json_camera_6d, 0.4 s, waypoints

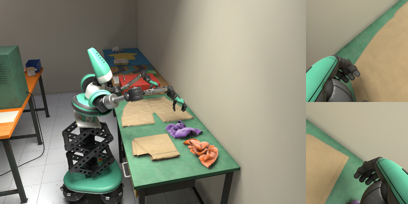R 214 63 2003, -2 90 43, 97 -8 22, 52, tips 15 13 124, 21 80 125, 4 80 125, -12 81 122, -27 83 109. L 12 -93 2366, -2 90 43, -97 8 -22, 52, tips 15 -13 124, 21 -80 125, 4 -80 125, -12 -81 122, -27 -83 109. Base. Camera 1841, 1 -90 -43
{"right": {"position": [0.214, 0.063, 2.003], "rotation": [-0.233, -0.425, 0.875, 0.972, -0.079, 0.221], "gripper": 0.052, "thumb": [0.015, 0.013, 0.124], "index": [0.021, 0.080, 0.125], "middle": [0.004, 0.080, 0.125], "ring": [-0.012, 0.081, 0.122], "little": [-0.027, 0.083, 0.109]}, "left": {"position": [0.012, -0.093, 2.366], "rotation": [0.236, 0.422, -0.875, -0.972, 0.084, -0.221], "gripper": 0.052, "thumb": [0.015, -0.013, 0.124], "index": [0.021, -0.080, 0.125], "middle": [0.004, -0.080, 0.125], "ring": [-0.012, -0.081, 0.122], "little": [-0.027, -0.083, 0.109]}, "base": [0.000, 0.000, 0.000]}

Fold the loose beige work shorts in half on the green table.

{"right": {"position": [0.214, 0.063, 2.003], "rotation": [-0.241, -0.425, 0.872, 0.970, -0.084, 0.227], "gripper": 0.052, "thumb": [0.015, 0.013, 0.124], "index": [0.021, 0.081, 0.125], "middle": [0.004, 0.080, 0.125], "ring": [-0.012, 0.081, 0.122], "little": [-0.027, 0.083, 0.109]}, "left": {"position": [0.012, -0.093, 2.365], "rotation": [0.237, 0.425, -0.874, -0.971, 0.079, -0.225], "gripper": 0.052, "thumb": [0.015, -0.013, 0.124], "index": [0.021, -0.080, 0.125], "middle": [0.004, -0.081, 0.125], "ring": [-0.012, -0.081, 0.122], "little": [-0.027, -0.083, 0.109]}, "base": [0.018, 0.007, -0.002]}
